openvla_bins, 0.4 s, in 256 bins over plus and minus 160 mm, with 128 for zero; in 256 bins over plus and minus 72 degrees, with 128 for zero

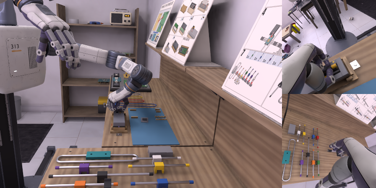R -215 -86 589, -5 96 28, 92 15 -35, 96, tips 15 -12 123, 21 106 124, 4 106 125, -13 107 122, -28 104 102. L -113 84 1074, -6 90 44, 100 1 10, 0, tips 18 -35 106, 19 -56 108, 7 -44 69, -10 -40 62, -21 -40 56. Base. Camera 1210, 5 -96 -28

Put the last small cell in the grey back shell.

128 128 128 128 128 128 255 128 128 128 128 128 128 128 128 128 128 128 128 128 128 128 128 128 128 128 128 128 18 128 131 128 127 121 128 128 128 129 128 128 128 128 128 129 128 128 128
